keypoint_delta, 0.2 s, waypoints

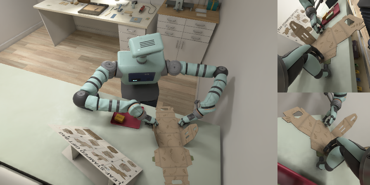R 97 873 472, 10 99 -3, 95 -10 -31, 11, tips 14 23 90, 14 56 92, 6 37 62. L 304 873 479, -9 99 -4, 92 10 37, 11, tips 14 -23 90, 15 -56 91, 5 -37 63. Base. Camera 872, 2 76 65, 100 -2 0

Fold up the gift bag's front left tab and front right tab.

R506500498494499502486503504t501501500i500500500m500500500 L493500497515501506506503503t501501500i500500500m500499500 B500500500
